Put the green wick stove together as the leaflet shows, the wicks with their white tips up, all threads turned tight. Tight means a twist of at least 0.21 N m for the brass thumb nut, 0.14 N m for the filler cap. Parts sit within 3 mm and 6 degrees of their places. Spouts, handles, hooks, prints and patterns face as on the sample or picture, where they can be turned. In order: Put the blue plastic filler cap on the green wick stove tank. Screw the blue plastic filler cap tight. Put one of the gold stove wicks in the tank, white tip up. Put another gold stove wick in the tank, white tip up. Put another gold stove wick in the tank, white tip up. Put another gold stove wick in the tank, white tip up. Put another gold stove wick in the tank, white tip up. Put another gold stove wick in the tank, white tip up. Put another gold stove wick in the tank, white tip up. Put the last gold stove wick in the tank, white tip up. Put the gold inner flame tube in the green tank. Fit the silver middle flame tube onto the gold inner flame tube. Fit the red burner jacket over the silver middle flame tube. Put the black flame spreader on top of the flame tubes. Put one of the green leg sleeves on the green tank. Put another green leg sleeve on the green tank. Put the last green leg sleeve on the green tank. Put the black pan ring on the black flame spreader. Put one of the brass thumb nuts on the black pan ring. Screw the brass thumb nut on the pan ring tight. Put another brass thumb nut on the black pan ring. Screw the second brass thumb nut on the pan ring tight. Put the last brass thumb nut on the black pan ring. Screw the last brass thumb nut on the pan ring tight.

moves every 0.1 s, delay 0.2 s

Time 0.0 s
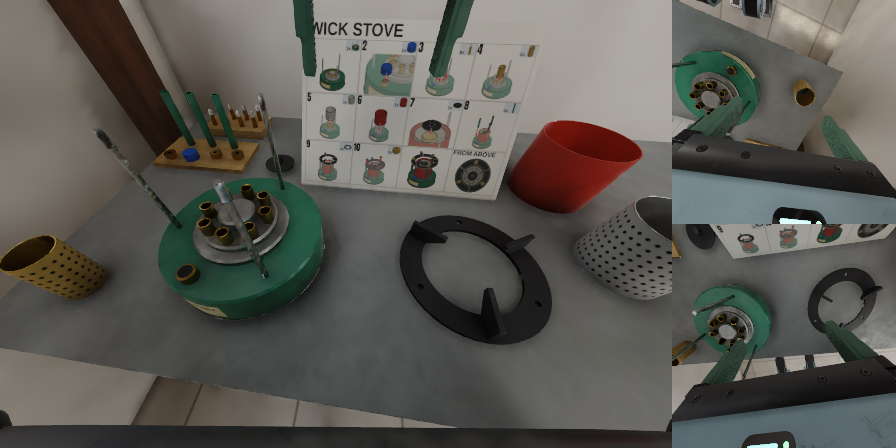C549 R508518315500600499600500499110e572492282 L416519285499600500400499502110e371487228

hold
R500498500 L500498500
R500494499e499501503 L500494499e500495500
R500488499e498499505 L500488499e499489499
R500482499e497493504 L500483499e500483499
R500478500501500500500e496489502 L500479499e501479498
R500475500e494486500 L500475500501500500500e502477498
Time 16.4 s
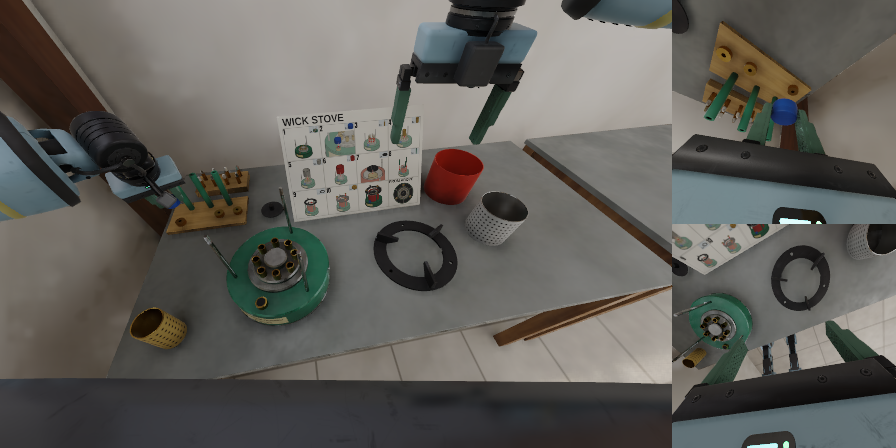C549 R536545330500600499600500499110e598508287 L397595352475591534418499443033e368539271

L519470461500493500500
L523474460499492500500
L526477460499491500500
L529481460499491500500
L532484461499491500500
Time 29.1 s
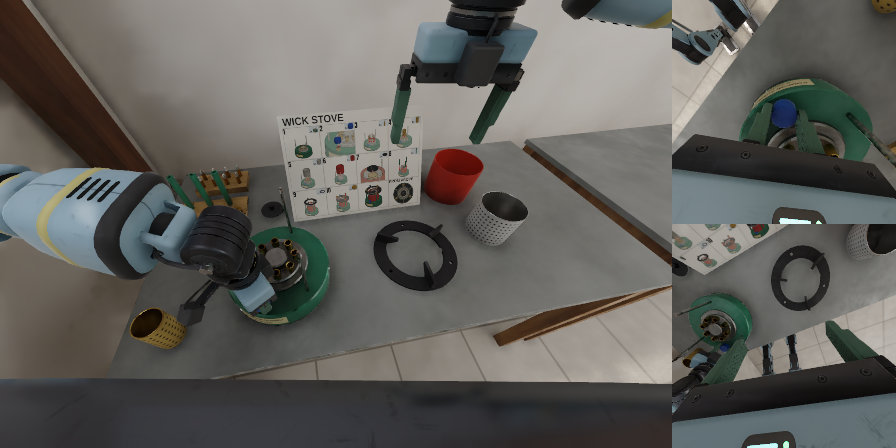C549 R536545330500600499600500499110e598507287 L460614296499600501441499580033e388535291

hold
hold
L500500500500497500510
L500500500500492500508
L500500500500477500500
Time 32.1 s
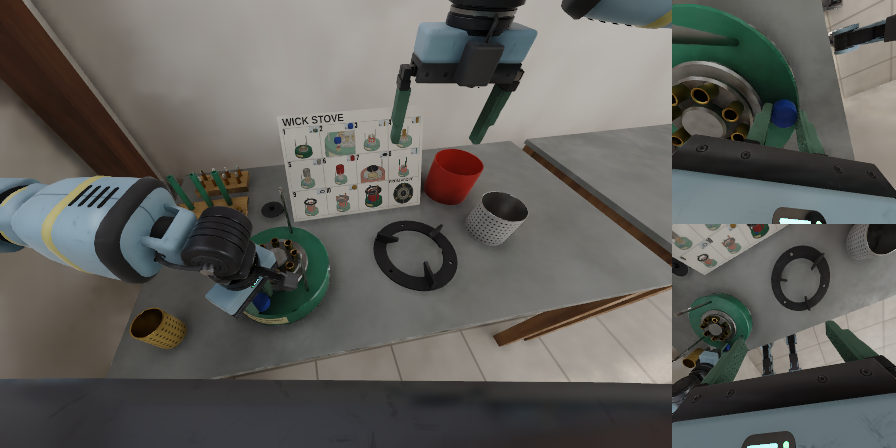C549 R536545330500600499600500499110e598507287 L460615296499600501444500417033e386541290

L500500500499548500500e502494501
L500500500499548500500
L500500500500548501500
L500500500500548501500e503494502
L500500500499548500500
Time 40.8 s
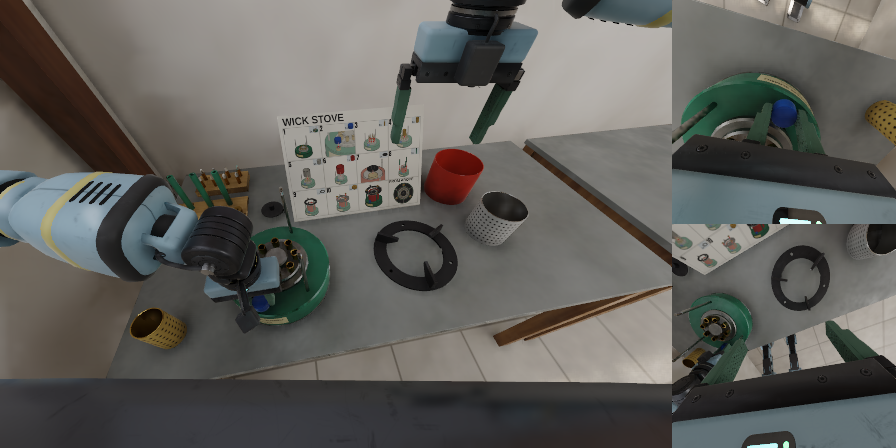C549 R536545330500600499600500499110e598507287 L461615296499600501400499493033e387538290

L501500500500548500500
L500500500499548500500
L500500500499548500500
L500500500500545500500e503494501
L500500500500528500500
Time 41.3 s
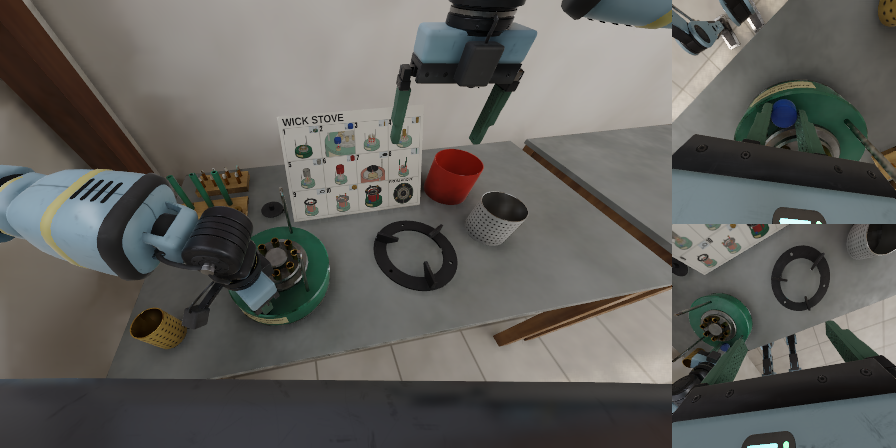C549 R536545330500600499600500499110e598507287 L460615296499600501433499574033e388536291

L500500500500510500500
hold
hold
L500500500500499500510
L500500500500494500508
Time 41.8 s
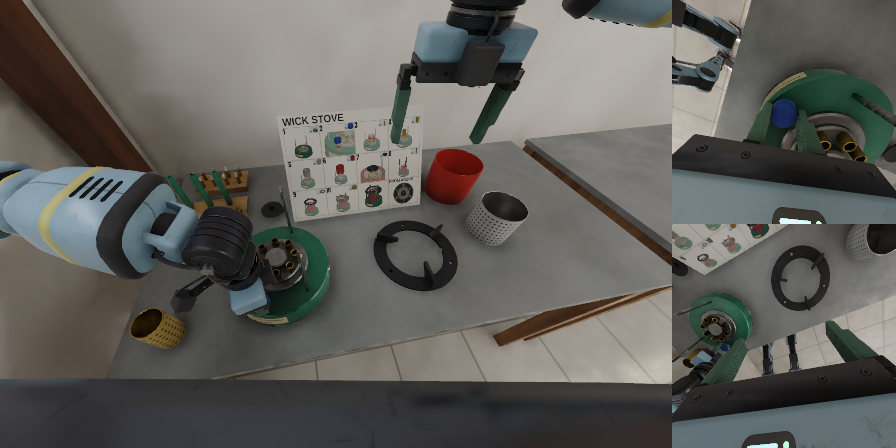C549 R536545330500600499600500499110e598507287 L461615296499600501461499592033e388534291

L500501500500479500500
L500501500500464500500
L500500500501457500500
L500499500501456500500e498502499
L500500500500456500500
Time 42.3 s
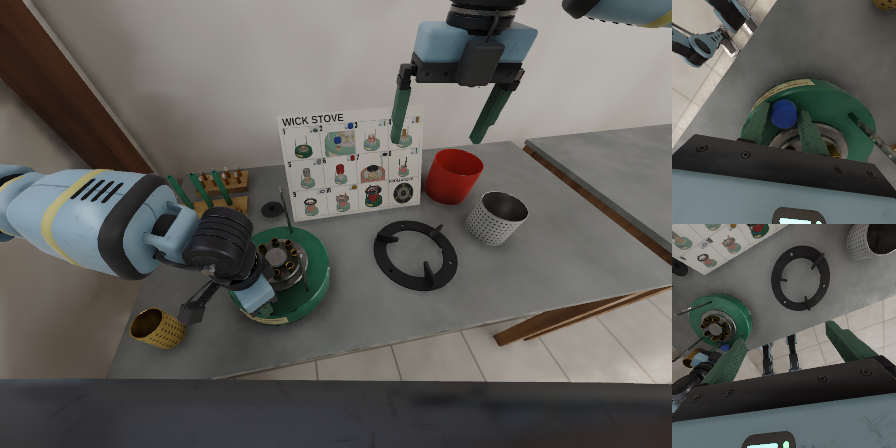C549 R536545330500600499600500499110e598507287 L461615296499600501429499571041e388535291

L500500500500456500500
L500500500500456500500
L500500500501459500500e500502500
L500500500500475500500
L500500500500491500500
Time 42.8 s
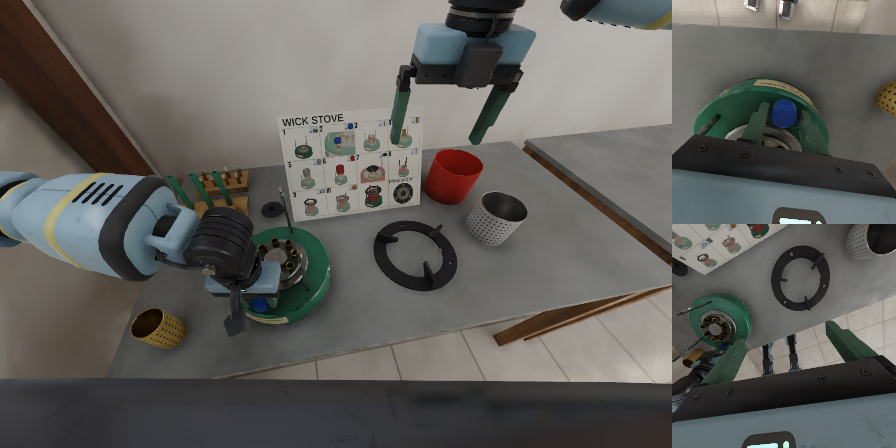C549 R536546331500600499600500499110e598508287 L461615296499600501400499495041e387538291

hold
hold
L500500500500503500486
L500500500500508500500
L500500500500526500500
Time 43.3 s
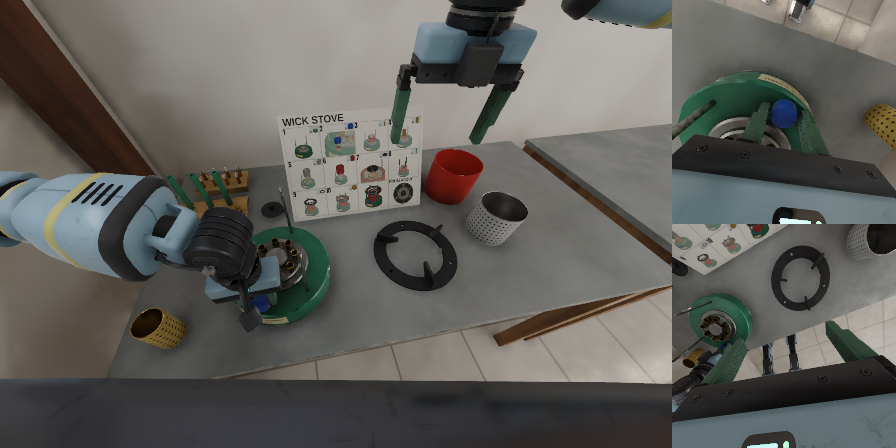C549 R536545330500600499600500499110e598508287 L461615296499600501402499481041e387538291

L500500500500541500500
L500500500499531500500e502494501
L500500500499512500500
L500500500500503500490
hold
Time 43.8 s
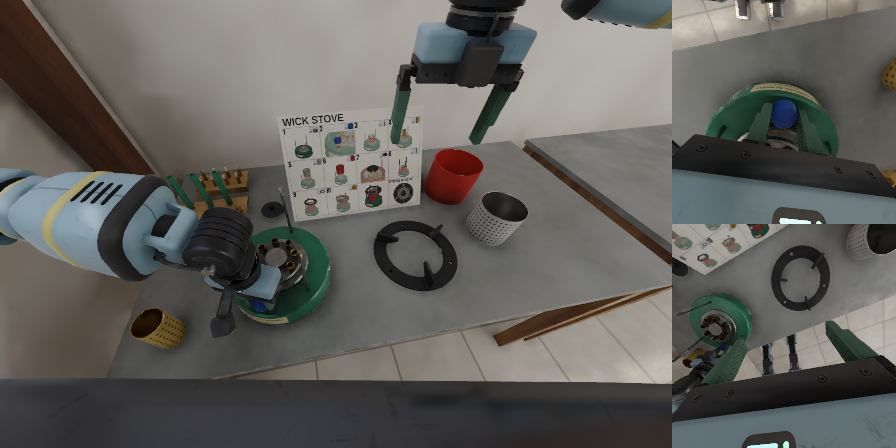C549 R536545330500600499600500499110e598507287 L460615296499600501403499525033e388537291

hold
hold
L500500500500500500500
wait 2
L501500500500507500500
L501500500500514500500
L501499500500519500500
L501499500500521500500
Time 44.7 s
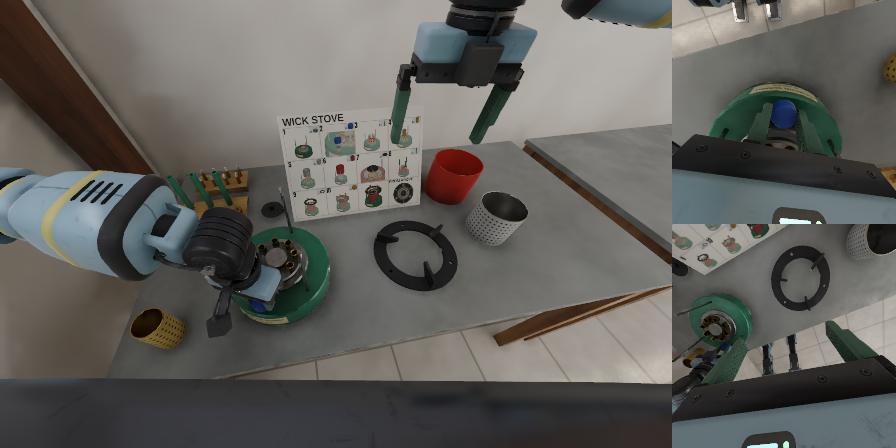C549 R536545330500600499600500499110e598507287 L461615296499600501405499532033e388536291

L501500500500515500500
hold
hold
hold
L500500500500501500510
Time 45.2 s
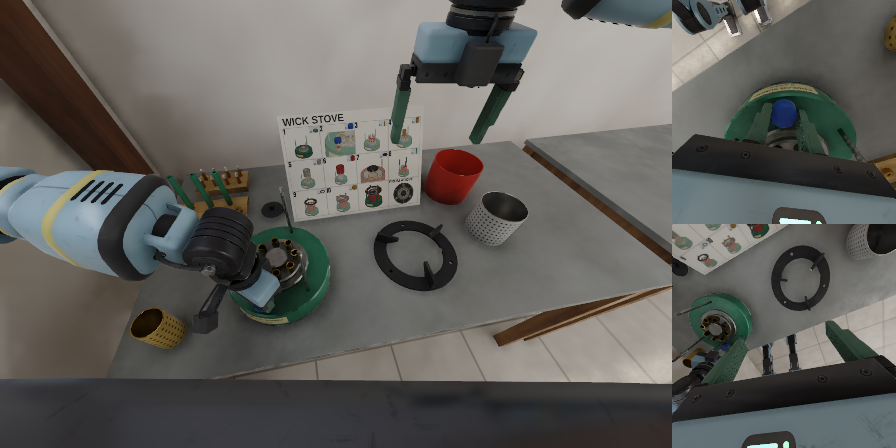C549 R536545330500600499600500499110e598507287 L461615296499600501415498552033e388536291

L500500500500501500508
hold
hold
L500496500
L500490500
L499486499
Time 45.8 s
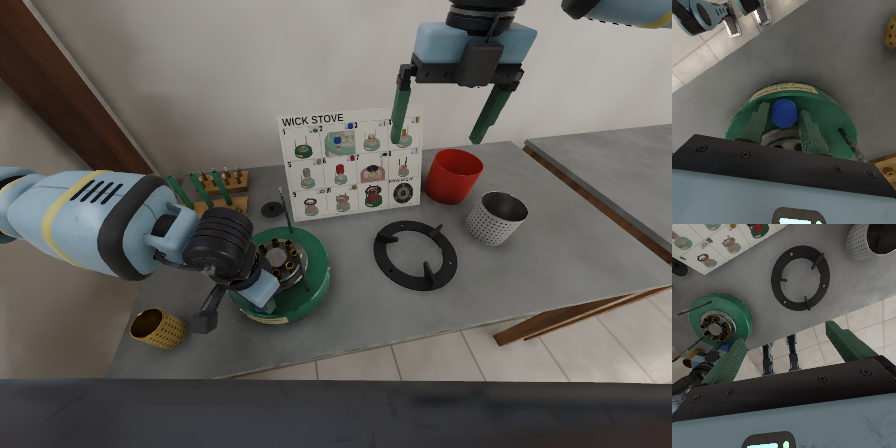C549 R536545330500600499600500499110e598507287 L461615296499600501415498553041e388536291

L496484498
L487486495500498500482
L475492490499495500500e475494479
L462497488500492500500e466498468
L453499489500490500500e457502456
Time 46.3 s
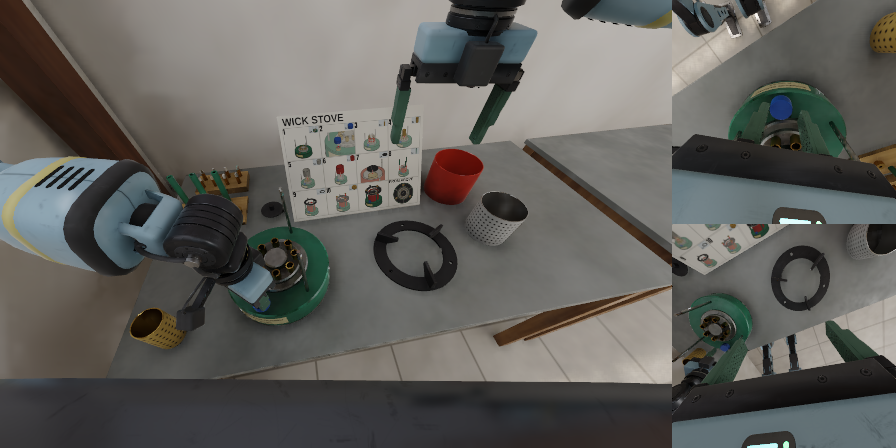C549 R536545330500600499600500499110e598507287 L458608295499600501415498552041e384533288

L449500498500488500500
L451500511500484500500
L456500525499482501500
L465500537499482501500
L476500545500484500500
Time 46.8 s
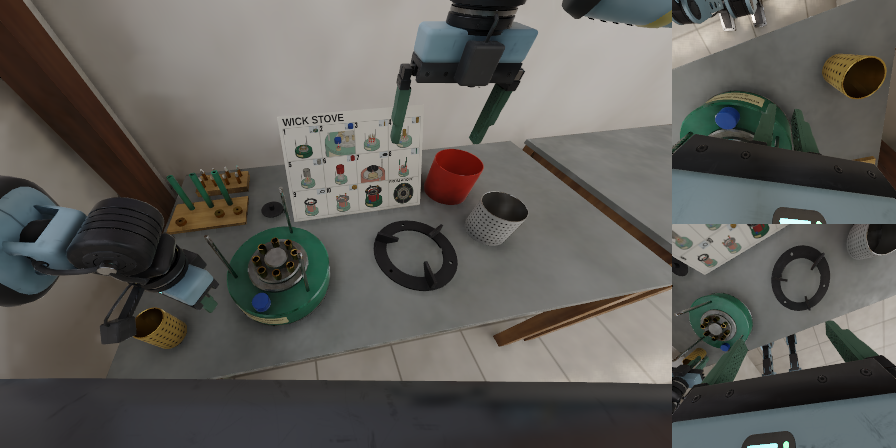C549 R536545330500600500600500499110e598507287 L434607293499600501405499533023e364535265

L487500549501486500500e510495517
L495500547501489501500e515492524
L500500539500492501500
L502500529500494500500
L502501519
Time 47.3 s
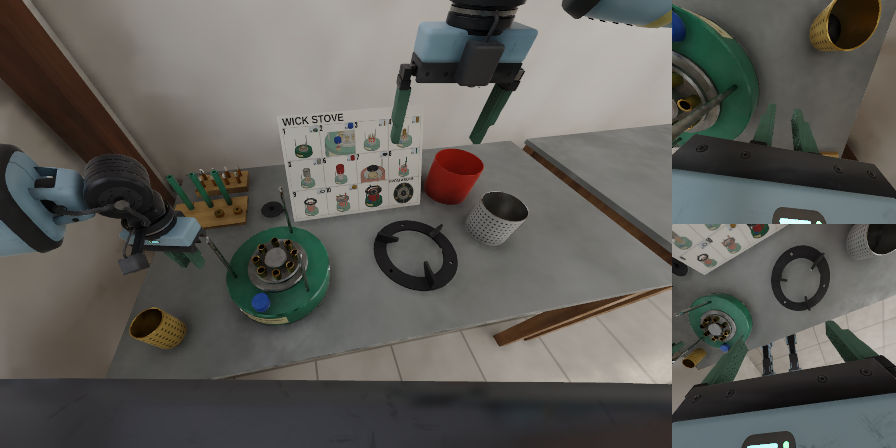C549 R536545330500600499600500499110e598507287 L422607317499600500400499505023e366534268

L501500510501499500500
hold
hold
hold
B501502498
